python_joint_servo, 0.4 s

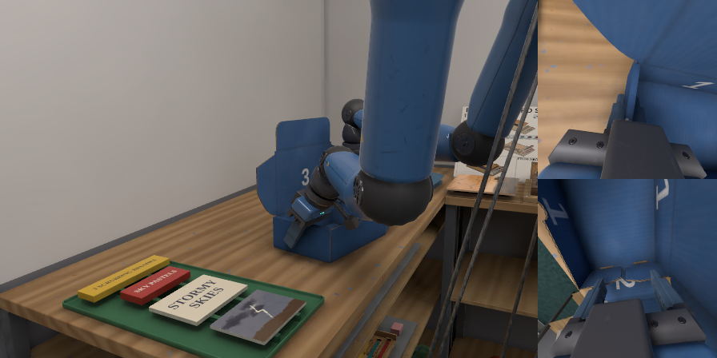R joints 5 13 91 0 -103 -102, 516 -254 82, 2 0 -100, 99 13 2, 79. L joints -38 6 87 -24 -69 48, 506 -16 37, 54 5 -84, 10 -100 0, 14. Torso joints 781. Base. Camera -187 681 394, 73 -65 -21, -67 -74 -3
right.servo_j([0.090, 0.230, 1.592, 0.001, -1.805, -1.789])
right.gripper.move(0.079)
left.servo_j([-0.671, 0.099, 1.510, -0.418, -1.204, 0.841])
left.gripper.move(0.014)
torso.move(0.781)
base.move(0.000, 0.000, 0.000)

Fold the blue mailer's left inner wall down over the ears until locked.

right.servo_j([0.094, 0.231, 1.547, -0.001, -1.781, -1.791])
right.gripper.move(0.080)
left.servo_j([-0.667, 0.105, 1.488, -0.420, -1.188, 0.844])
left.gripper.move(0.010)
base.move(0.000, 0.000, 0.001)
